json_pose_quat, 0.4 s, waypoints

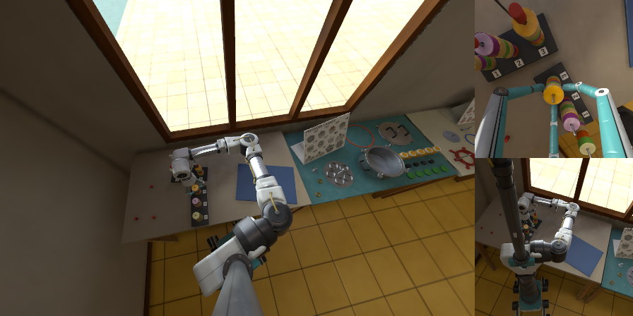R 446 9 115, 0 0 -100, -100 -9 0, 44, tips 0 -29 199, 24 14 199, -25 14 199. Base. Camera 36 -42 1094, 40 -26 -88, -55 -83 0
{"arm": {"position": [0.446, 0.009, 0.115], "rotation": [0.000, -0.739, 0.674, 0.000], "gripper": 0.044, "thumb": [0.000, -0.029, 0.199], "index": [0.024, 0.014, 0.199], "middle": [-0.025, 0.014, 0.199]}, "base": [0.000, 0.000, 0.000]}

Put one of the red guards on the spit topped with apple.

{"arm": {"position": [0.453, 0.008, 0.146], "rotation": [0.000, -0.740, 0.672, 0.000], "gripper": 0.042, "thumb": [0.000, -0.028, 0.199], "index": [0.023, 0.014, 0.199], "middle": [-0.023, 0.013, 0.200]}}
